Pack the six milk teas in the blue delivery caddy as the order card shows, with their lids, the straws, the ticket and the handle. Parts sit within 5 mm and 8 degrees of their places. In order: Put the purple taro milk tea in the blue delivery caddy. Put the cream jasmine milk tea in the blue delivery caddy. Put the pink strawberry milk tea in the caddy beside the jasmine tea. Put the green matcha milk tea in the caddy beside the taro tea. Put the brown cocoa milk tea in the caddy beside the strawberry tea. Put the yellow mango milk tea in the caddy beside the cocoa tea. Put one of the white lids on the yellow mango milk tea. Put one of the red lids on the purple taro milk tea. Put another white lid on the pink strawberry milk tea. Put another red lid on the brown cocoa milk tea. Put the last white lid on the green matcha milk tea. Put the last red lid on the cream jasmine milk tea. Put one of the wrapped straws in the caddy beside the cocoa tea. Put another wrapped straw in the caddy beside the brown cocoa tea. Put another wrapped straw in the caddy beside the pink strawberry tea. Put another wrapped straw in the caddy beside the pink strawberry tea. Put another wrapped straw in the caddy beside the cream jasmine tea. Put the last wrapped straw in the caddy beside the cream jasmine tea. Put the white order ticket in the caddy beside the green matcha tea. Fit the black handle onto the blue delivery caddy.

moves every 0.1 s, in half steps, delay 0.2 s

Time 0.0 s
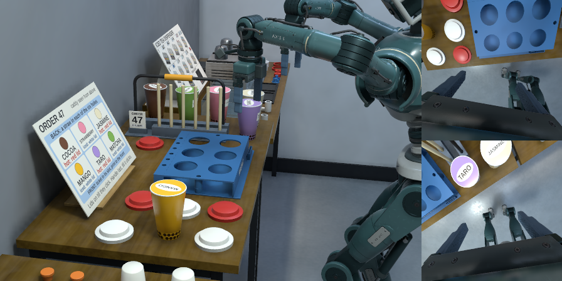C522 R572630727501600500548500588110e623587781 L531628628500600500548499587110e587579580

hold
R500494500 L500494500
R500480500e500482500 L500480500e500482500
R500464500e500464500 L500464500e500464500
R500452500e500454500 L500452500e500454500
R500452500e501454498 L500452500e502454501
R500452500e501456498 L500454500e502456501
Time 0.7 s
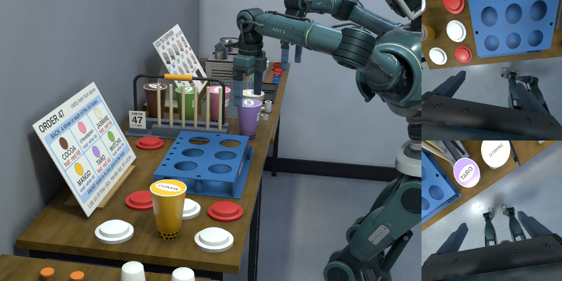C522 R572625727500600500548500588110e623583781 L531622628500600500548499587110e587575580

R500464500e500462500 L500466500e500462500
R500482500e498476503 L500482500e498474496
R500498500e499490502
hold
hold
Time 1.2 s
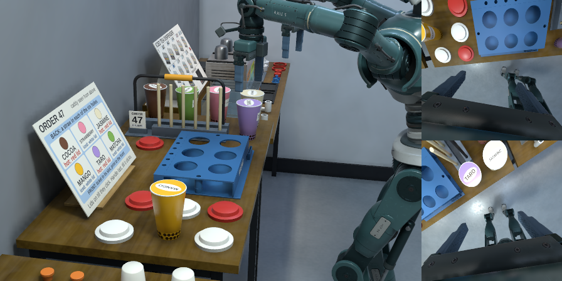C522 R572616727501600500548500588110e623572781 L531613628500600500548499587110e587565580

hold
L485510487491510513500
L470522473480520528500
L459526468472528536500
L455522470468534541500
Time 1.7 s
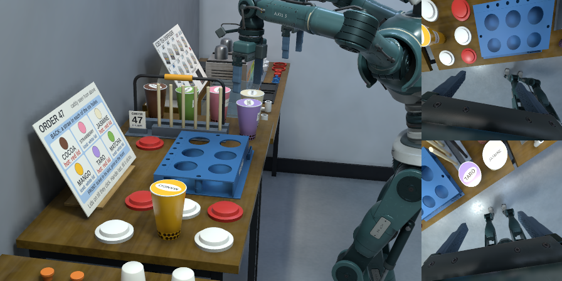C522 R572616727501600500548500588110e623572781 L528615626494600496552507585110e588565579

L454518472464542543500
L456512476462546542500
L457504481460550538500
L462496488461552534500
L468492497461554531500e528490488
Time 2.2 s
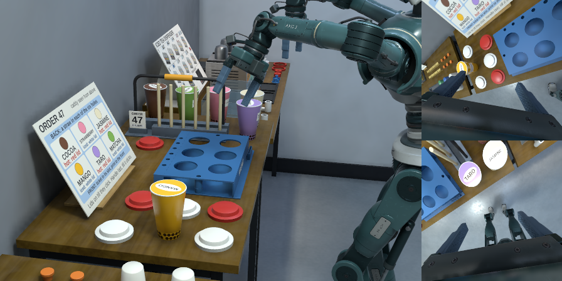C522 R572616727501600500548500588110e623572781 L516620619452585477567552553110e591570575

L472492505461558531500e533478492
L477492511465558529500
L482492514467560528500
L488492516469560527500
L493492520468562524500
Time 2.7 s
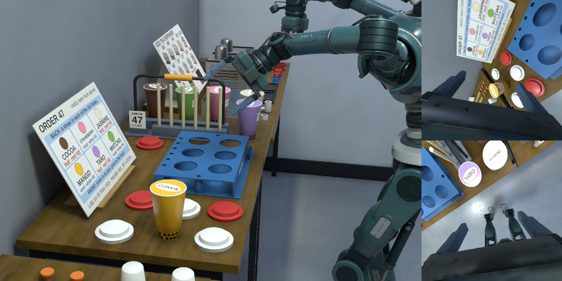C522 R572616727501600500548500588110e623572781 L509618620420559486560580495110e598568572

L500494520468562521500
L508498520466562523500
L512500521468562524500
L515504523465562524500
L517508524464558526500
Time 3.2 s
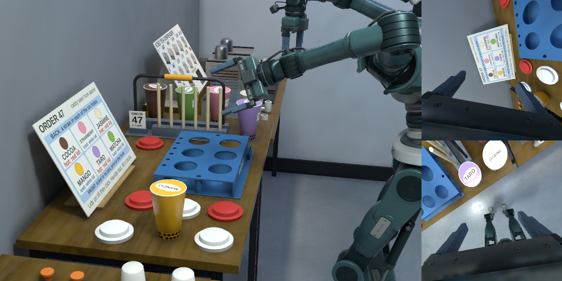C522 R572616727501600500548500588110e623572781 L508617625411540521523580445110e609564570

L516512526464556526500
L512512524468548524500
L509512519473536520500
L506506512485520511500
hold
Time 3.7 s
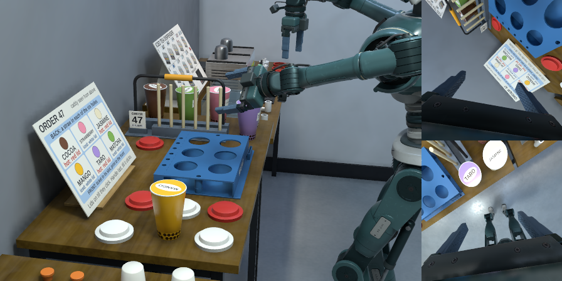C522 R572616726501600500548500588110e623572781 L512619631421531552473559424110e615576564

hold
hold
L500504507490512507500
L501510516480526515500
L504514522473536520500
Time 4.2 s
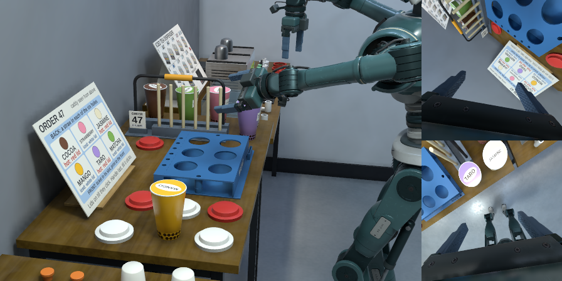C522 R572616727501600500548500588110e623572781 L513619633423531556466553423110e615579563

L506516526467542525500
L508518530465548529500
L509520529465552529500
L509520526465552529500
L507518525465552529500
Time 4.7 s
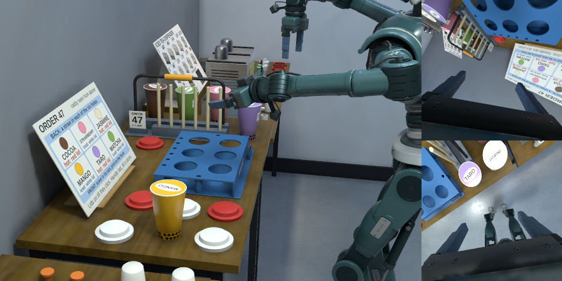C522 R572616727501600500548500588110e623572781 L514623638437533571433524430110e611589562

L508518523465552529500
L509518521466552527500
L509518519465552524500
L511520515465554524500
L511520513464554526500
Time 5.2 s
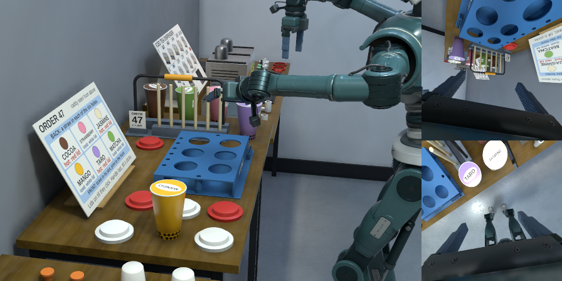C522 R572616727501600500548500588110e623572781 L516628645464545582407484468110e602594564

L510518510465554524500
L508516506464554523500
L508516503464552523500
L509516501462552522500
L508514499460552521500
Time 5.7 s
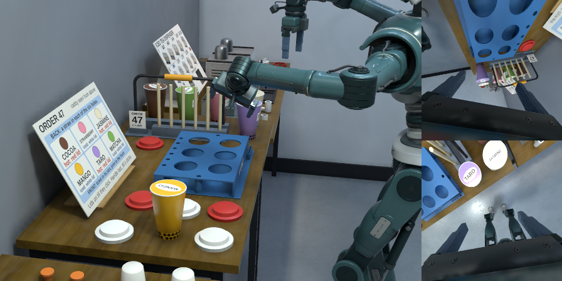C522 R572616727501600500548500588110e623572781 L519633648493569572414459531110e589597570

L505512496458552521500
L503510492457550518500
L501510491458546517500
L501508491462542515500
L500504493466536513500
